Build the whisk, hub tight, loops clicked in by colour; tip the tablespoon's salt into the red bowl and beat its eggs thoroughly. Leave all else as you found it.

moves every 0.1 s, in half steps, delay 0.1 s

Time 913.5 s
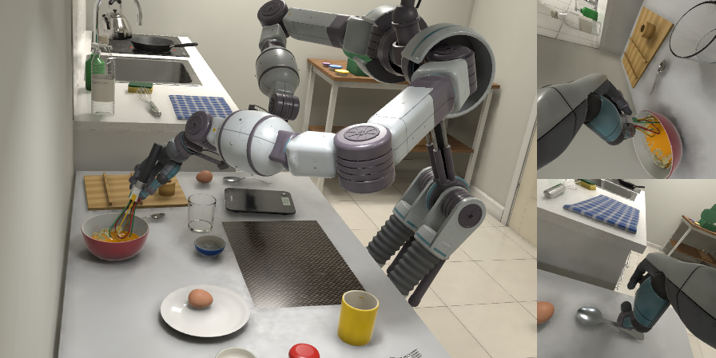C522 R502675750478597497486500599017t524532633i525585635m509554593e513568819 L431659615446577466546494412021t522466653i530426654m506423654e557595538

L566496421e575480446
L602498488
L569500566
L504500603
L433502575
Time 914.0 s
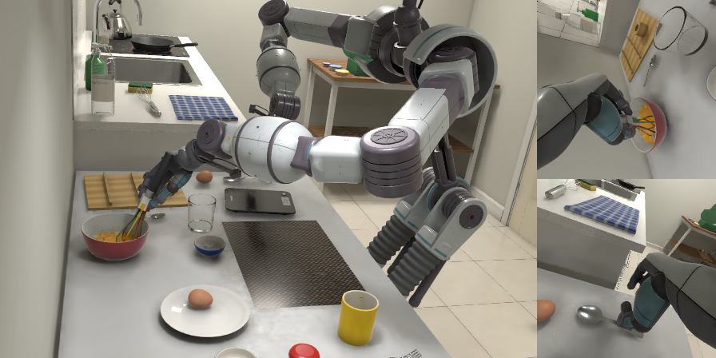C522 R503674749477597497486500599018t524532633i525585635m509554593e513568819 L443658606445576467546496412021t522467653i530427654m506424654e569593531

L397502510e427490545
L431500434
L494496396
L567496422
L602494488
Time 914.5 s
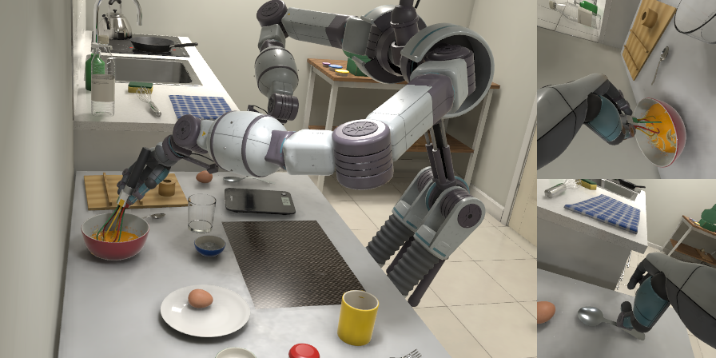C522 R502675749478597497486500599017t524532633i525585635m509554593e513568819 L429660605446577466547494412021t522467653i530427654m506424654e560592535

L571498565e519514492
L506504601499500498500
L431502576
L397502510
L430498432
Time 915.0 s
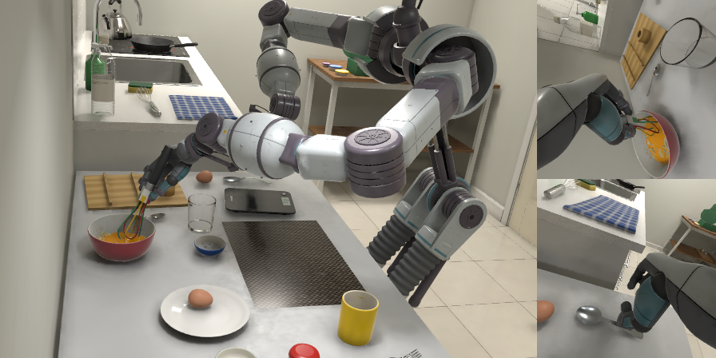C522 R503675749477597497486500599018t524532633i525585635m509554593e513569819 L438659616445577467546495411021t522467653i530427654m506424654e561595536

L496496395t501468489i499514495m501515493
L566498421e575478446
L602498488
L569498566
L504500603
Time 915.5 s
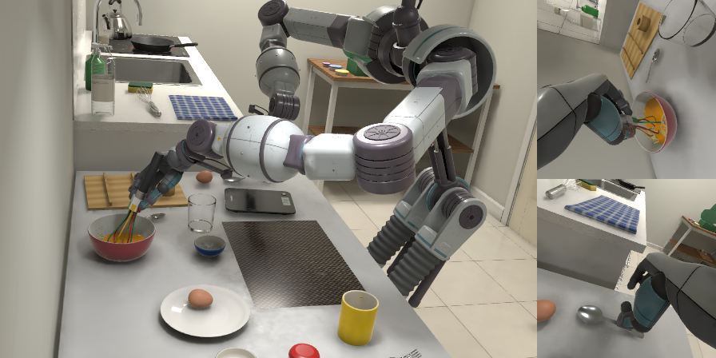C522 R503675748477597497486500599018t524532633i525585635m509554593e513568819 L440659602445577467546495411021t522467653i530426654m506424654e569591530

L431504576
L397502510e428492547
L429498435e480472507
L494494396e537468466
L569502421e575486446
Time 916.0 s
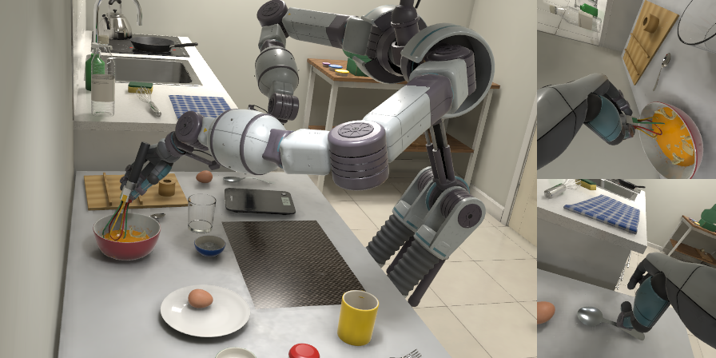C522 R502675749478597497486500599017t524532633i525585635m509554593e513568819 L428659611445577467546494411021t520467653i530427654m506423655e557593538

L601498487
L568500564
L506500601
L442502571
L413502508e439492539
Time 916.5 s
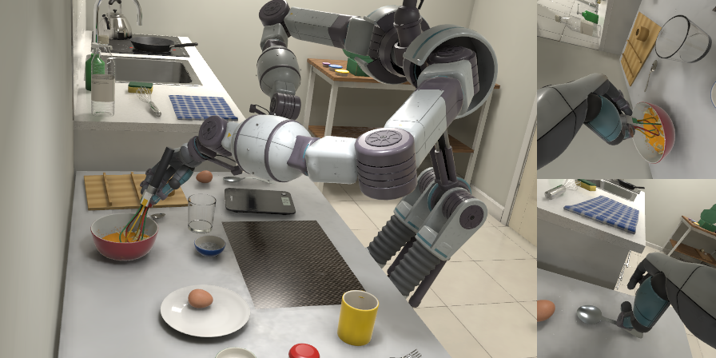C522 R503674749477597497486500599018t524532633i525585635m509554593e513568819 L442658612445576467546495411021t521467653i530427654m506423654e566595533

L435500478
L477496485
hold
L501496502
hold
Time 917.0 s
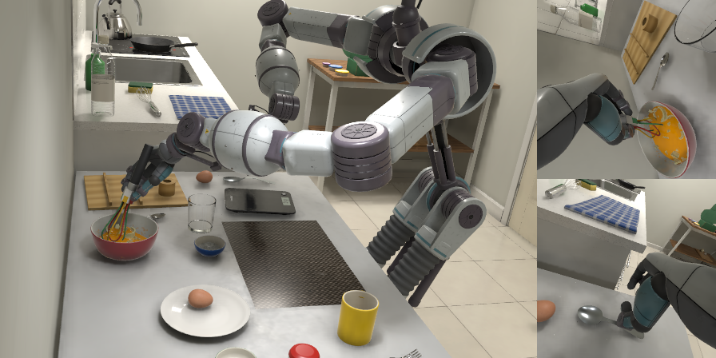C522 R503675749477597497486500599018t524532633i525585635m509554593e513568819 L430659612445577467546495412021t520467653i530427654m506423655e557593538

Lt504469490m501517492
hold
hold
hold
L507500475
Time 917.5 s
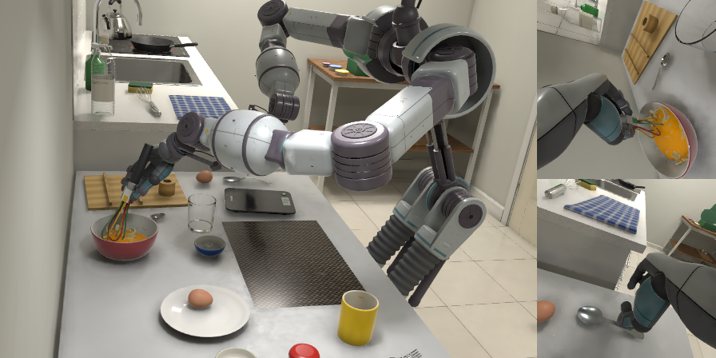C522 R503675749477597497486500599017t524532633i525585635m509554593e513568819 L430659612445577467546495412021t521467653i530427654m506423655e557594538

L521500453
L562500456
L594500484
L567500521
L504498546e478508513
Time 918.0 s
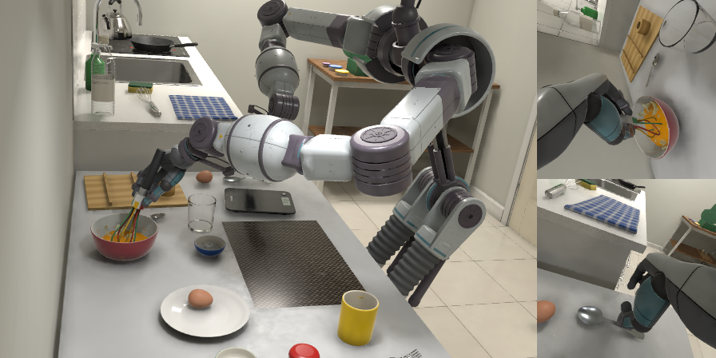C522 R502675749477597497486500599017t524532633i525585635m509554593e513568819 L441659606445577467546495411021t521467653i530427654m506423654e568593531

L430500536e434498538
L388502501
L413498461
L478498445
L553496472t505469490m500517491
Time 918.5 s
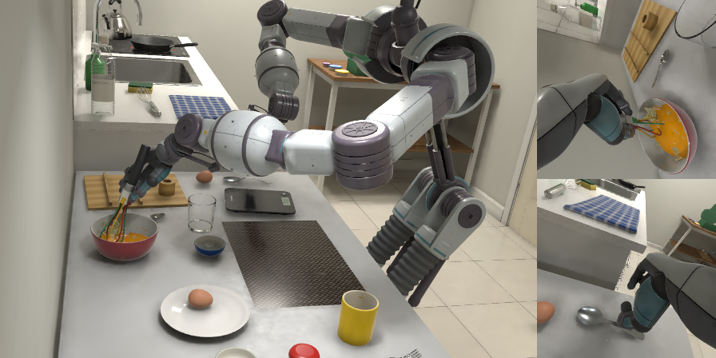C522 R502675749478597497486500599017t524532633i525585635m509554593e513568819 L428659609446577467546494411021t521467653i530427654m506423655e558592537

L599500515
L583500558e531516485
L533498570
L464500536
L420502478
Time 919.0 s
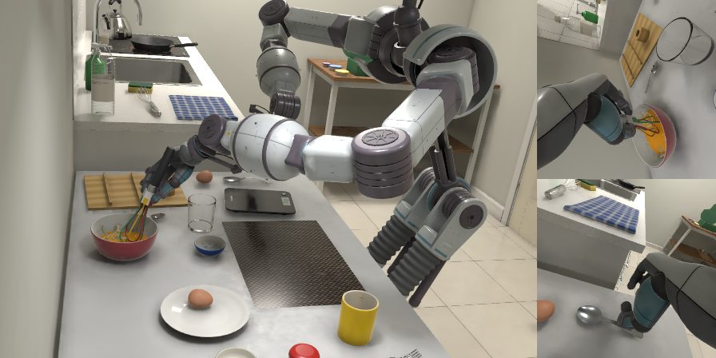C522 R503675749477597497486500599018t524532633i525585635m509554593e513568819 L443658613445576467546495411021t523467653i530426654m504424654e565594533

L426500425
L468498410
L525498453
L560496519t501469490e533502481
L554500582e502518503
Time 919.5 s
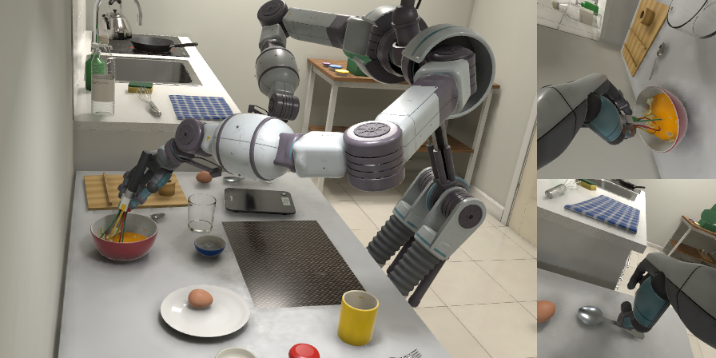C522 R503675749477597497486500599017t524532633i525585635m509554593e513568819 L432659601445577467546495411021t523467653i530426654m504424653e564591533

L521500605e470526527
L479504567
L450500499
L463500424
L497498389
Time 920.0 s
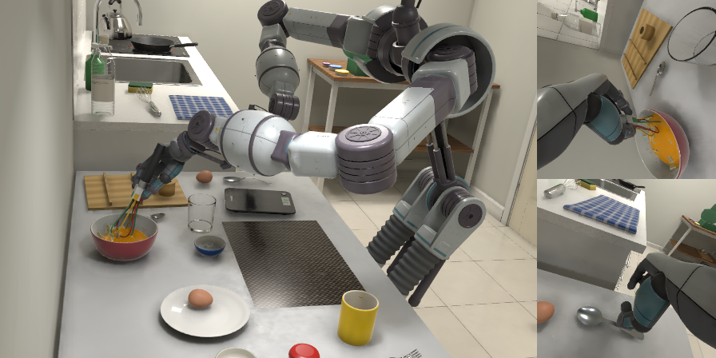C522 R502675749477597497486500599017t524532633i525585635m509554593e513568819 L434659615445577466546494412021t523467653i530426654m504424654e559595537

L534498417
L552498483
L527500565e490512507
L486498608t500469490m502515493e442522539
L449500590e426518551
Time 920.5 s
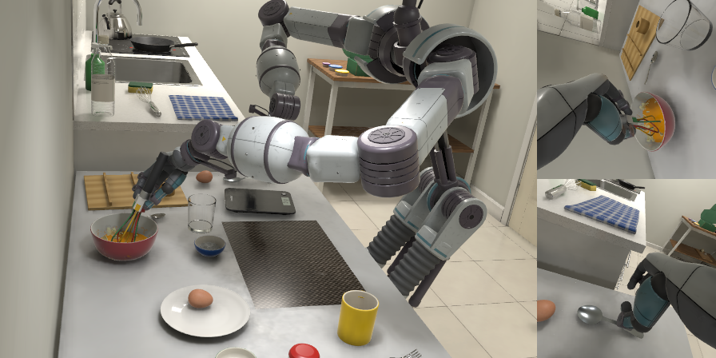C522 R503675749477597497486500599018t524532633i525585635m509554593e513568819 L440659604445577467546495411021t523467653i530426654m504424653e567592531

L437500533e446504538
L474500457e500486497
L526500410e554478459
L569498414
L579496463
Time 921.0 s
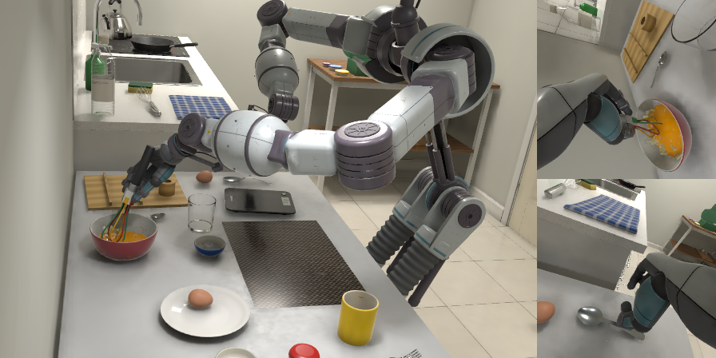C522 R502675749478597497486500599017t524532633i525585635m509554593e513568819 L433659607446577466547494412021t521466653i530426654m505423654e561592535

L537500530
L475502572
L420502570
L401502534e418498551
L446498480e469484515
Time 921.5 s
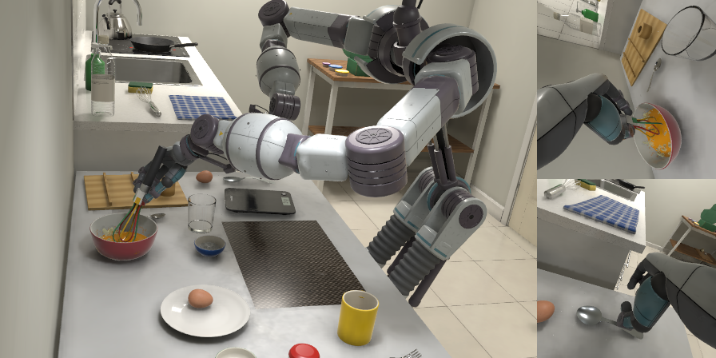C522 R503675749477597497486500599018t524532633i525585635m509554593e513568819 L435659612445577467546495411021t521466653i530426654m505423654e561595536

L514496443
L580496447t503470490m502518491
L610498483
L572500525
L504500551
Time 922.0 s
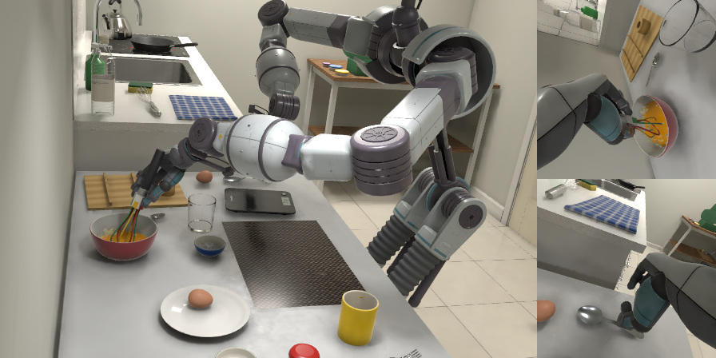C522 R503675749477597497486500599018t524532633i525585635m509554593e513569819 L441659605445577467546495411021t521466653i530426654m506423654e568593531

L432502536e440500536
L396502503e429488541
L422498487
L473498493
hold
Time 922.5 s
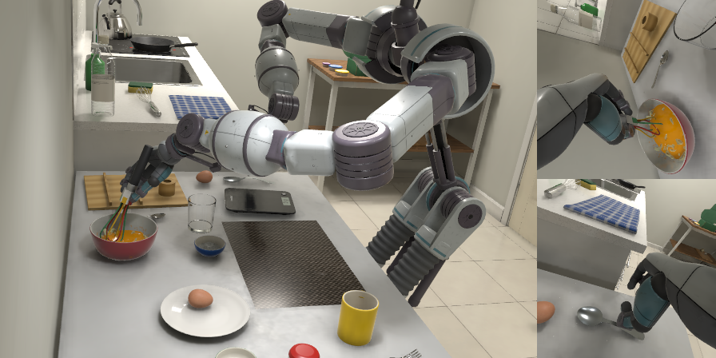C522 R502675749478597497486500599017t524532633i525585635m509554593e513569819 L429660610446577467546494411021t521466653i530426654m506423654e557593537

hold
hold
L497502500
hold
hold
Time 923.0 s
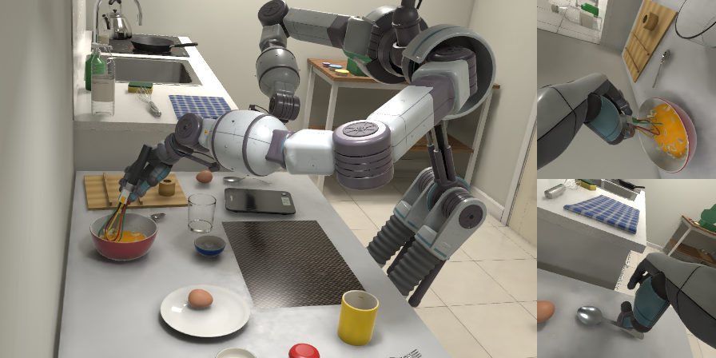C522 R503675749477597497486500599017t524532633i525585635m509554593e513569819 L429659610445577467546495411021t521466653i530426654m506423654e558593537

hold
L509498471
L522500448
L560500457
L591500496
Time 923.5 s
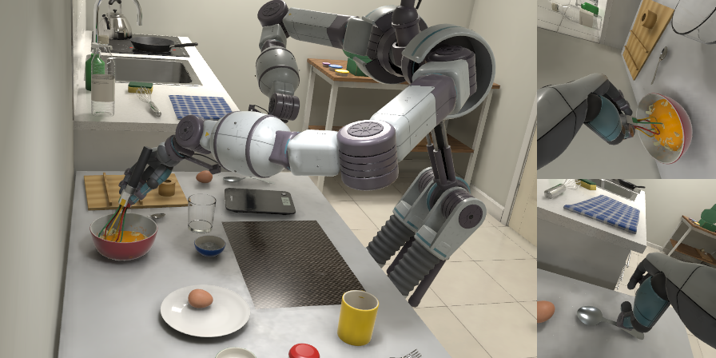C522 R503675749477597497486500599017t524532633i525585635m509554593e513568819 L431659605445577467546495411021t521466653i530426654m506423654e561592535

L566500554e520514493
L508500590e461520528
L437500567e428510547
L401504507e434496542
L427498436e480476507
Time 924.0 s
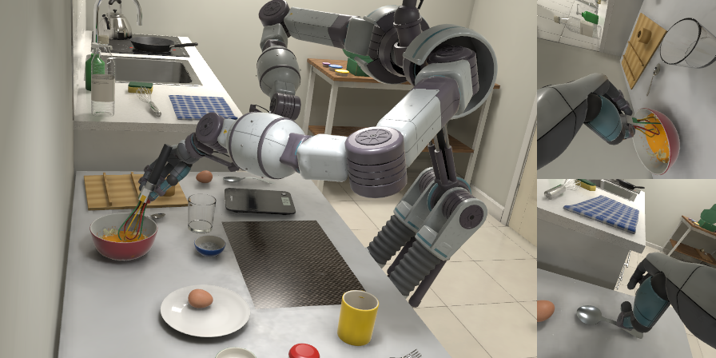C522 R503675749477597497486500599018t524532633i525585635m509554593e513569819 L438659615445577467546495411021t521466653i530426654m506423654e561595536

L491498401
L561498427
L596494493
L568502567
L506500601e459524532
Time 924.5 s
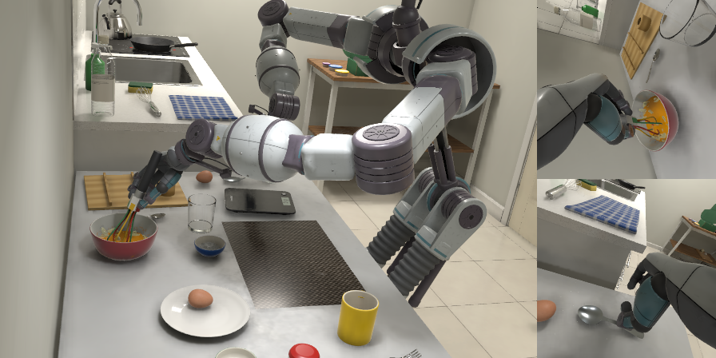C522 R503675748477597497486500599018t524532633i525585635m509554593e513568819 L440659602445577467546495411021t521466653i530426654m506423654e568592531

L439502573
L405502509
L438502434
L494496396
L561498420t503469490e572480449
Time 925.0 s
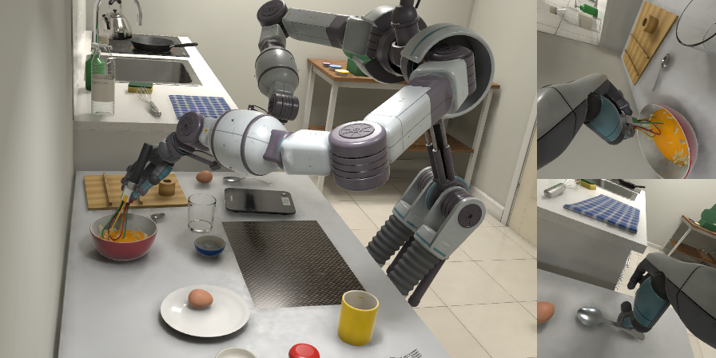C522 R502675749478597497486500599017t524532633i525585635m509554593e513568819 L429659612445577467546494411021t521466653i530426654m506423654e557593538

L591498486e569496458
L561500565e515516494
L503500604
L437502577
L403500513
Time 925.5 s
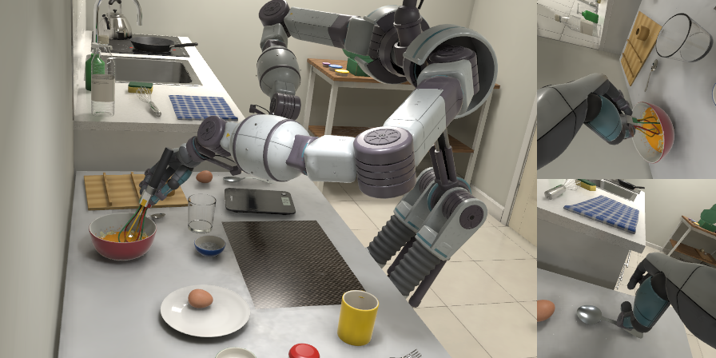C522 R503675749477597497486500599018t524532633i525585635m509554593e513569819 L442659612445577467546495411021t522466653i530426654m506423654e565594533

L437500439
L501498401e540472467
L567498422e576478445
L599500483
L565502559
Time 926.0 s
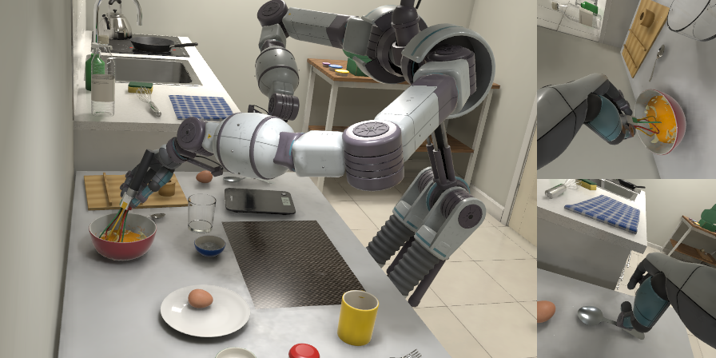C522 R502675749477597497486500599017t524532633i525585635m509554593e513568819 L434659602445577467546495412021t522467653i530427654m506423654e565591532

L500498596
L432500573
L400502515e429494546
L432498443e479474508
L496496405e537472469
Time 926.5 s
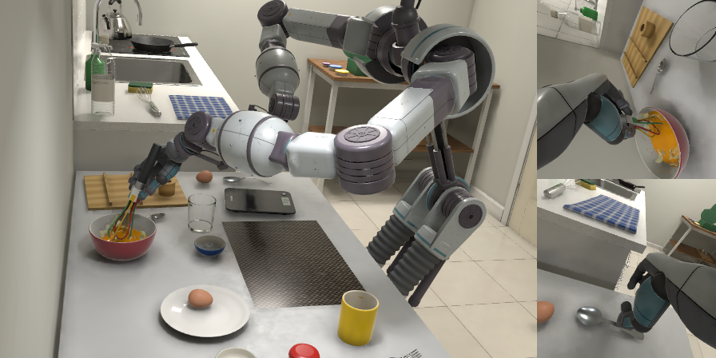C522 R502675749478597497486500599017t524532633i525585635m509554593e513568819 L431659615446577466546494412021t522466653i530427654m506423654e557595538

L568500427e576488448
L603496490e578502454
L572500559e525518490
L506502594
L433504568
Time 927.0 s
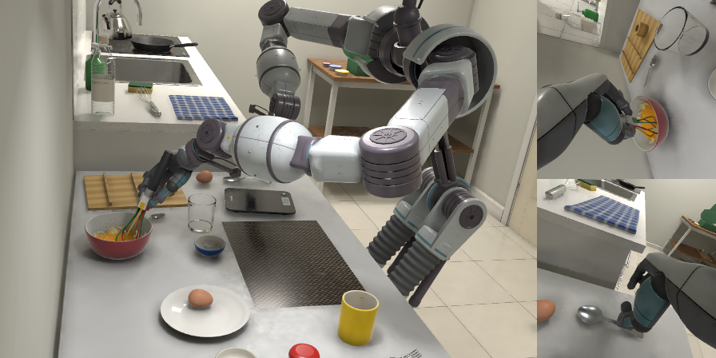C522 R503674749477597497486500599018t524532633i525585635m509554593e513568819 L443658606444576467546496411021t522466653i530427654m506423654e569593531

L397502507
L430498440
L493496404e531470471
L565500429e570482450
L600498492e573502458
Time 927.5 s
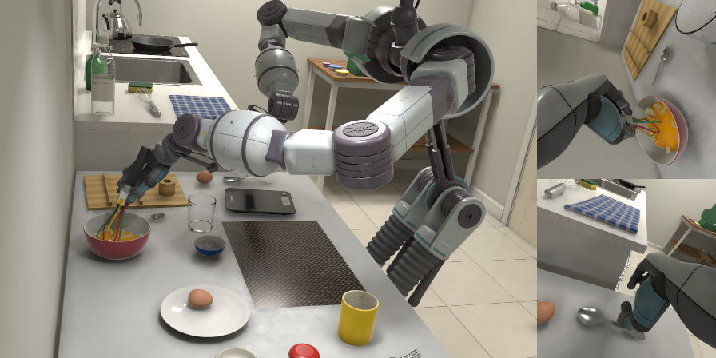C522 R502675749478597497486500599017t524532633i525585635m509554593e513568819 L429659605446577467546494412021t522466653i530427654m506423654e560592536

L573500564e523518491
L510498596
L446504566
L413502508
L433500479
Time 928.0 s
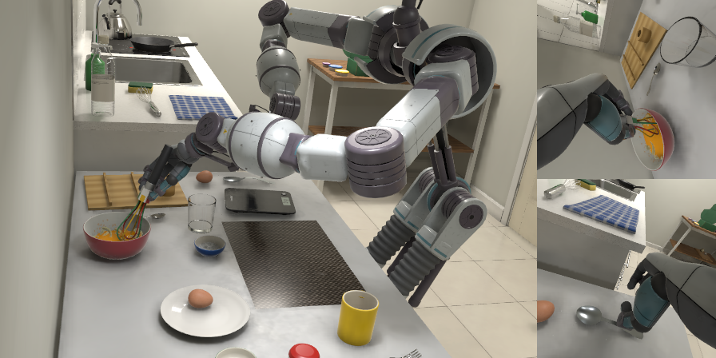C522 R503675749477597497486500599018t524532633i525585635m509554593e513569819 L438659615445576467546495411021t522467653i530427654m506423654e562595535

hold
hold
hold
hold
L498502501
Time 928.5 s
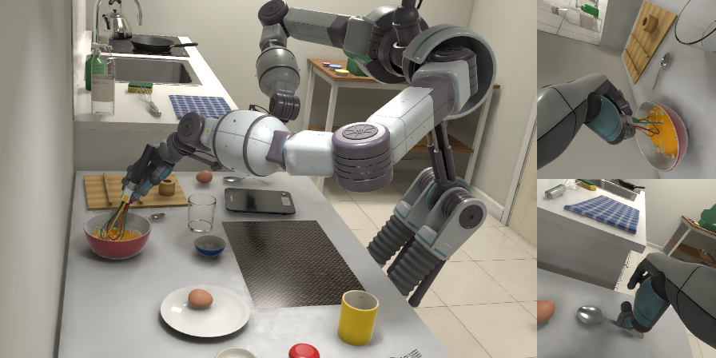C522 R503675749477597497486500599018t524532633i525585635m509554593e513568819 L430658612445577467546495411021t522467653i530427654m506423654e557594538

hold
hold
hold
hold
hold
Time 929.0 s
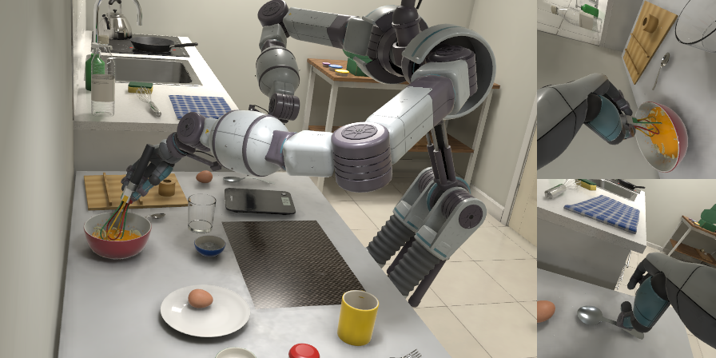C522 R503675749477597497486500599017t524532633i525585635m509554593e513568819 L430659612445577467546495411021t522467653i530427654m506423654e557594538

hold
hold
hold
hold
hold
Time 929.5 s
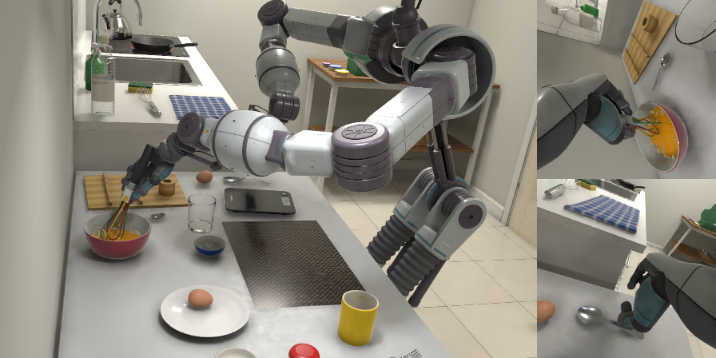C522 R503675749477597497486500599017t524532633i525585635m509554593e513568819 L430659612445577467546495411021t522467653i530427654m506423654e557594538

hold
hold
hold
hold
hold
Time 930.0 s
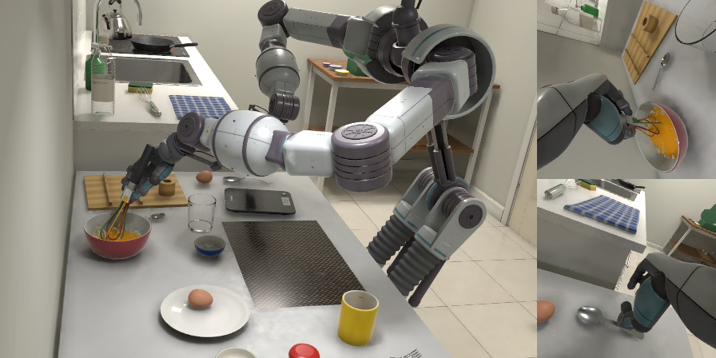C522 R503675749477597497486500599017t524532633i525585635m509554593e513568819 L430659612445577467546495411021t522467653i530427654m506423654e557594538

hold
hold
hold
hold
hold
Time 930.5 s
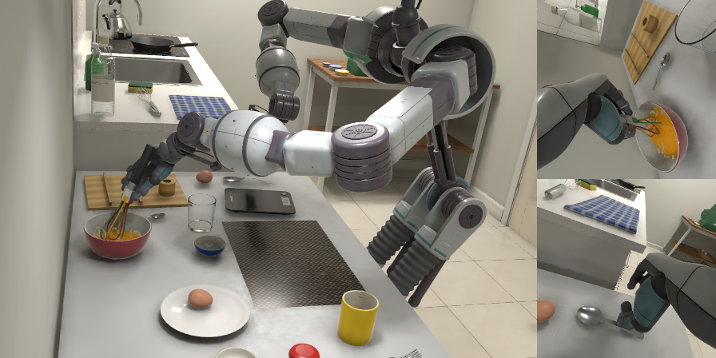C522 R503675749477597497486500599017t524532633i525585635m509554593e513568819 L430659612445577467546495411021t522467653i530427654m506423654e557594538

hold
hold
hold
hold
hold
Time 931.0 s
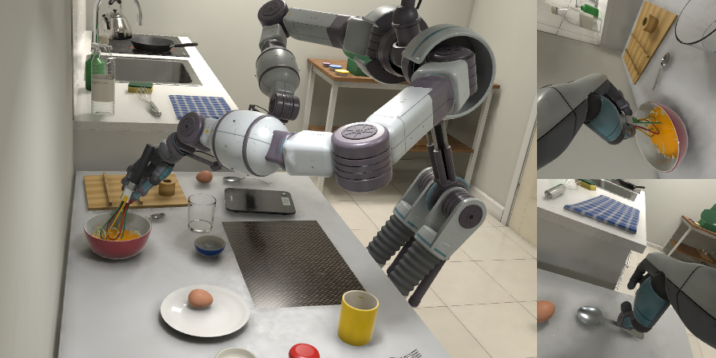C522 R503675749477597497486500599017t524532633i525585635m509554593e513568819 L430659612445577467546495411021t522467653i530427654m506423654e557594538

hold
hold
hold
hold
hold
